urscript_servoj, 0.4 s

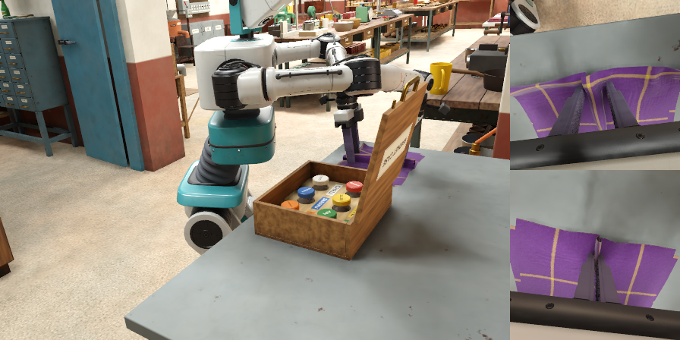R joints 93 4 -108 58 -69 78 -102, 522 -5 15, -13 7 -99, -46 -89 0, 4. L joints 93 29 -103 118 79 -74 63, 389 63 15, 13 -7 -99, 46 89 0, 39. Torso joints 301. Base. Camera 197 -1284 538, -9 92 -38, 100 7 -6
servoj([1.6229, 0.0652, -1.8830, 1.0090, -1.2088, 1.3680, -1.7844]) # right
rq_move(247) # right
servoj([1.6174, 0.5041, -1.8062, 2.0557, 1.3732, -1.2947, 1.1076]) # left
rq_move(177) # left
set_torso([0.301])
set_base([0.000, 0.000, 0.0000])

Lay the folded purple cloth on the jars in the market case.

servoj([1.6282, 0.0673, -1.8804, 1.0132, -1.2074, 1.3720, -1.7821]) # right
rq_move(255) # right
servoj([1.6236, 0.5077, -1.7988, 2.0610, 1.3803, -1.2997, 1.1060]) # left
rq_move(255) # left
set_base([0.000, 0.000, -0.0002])
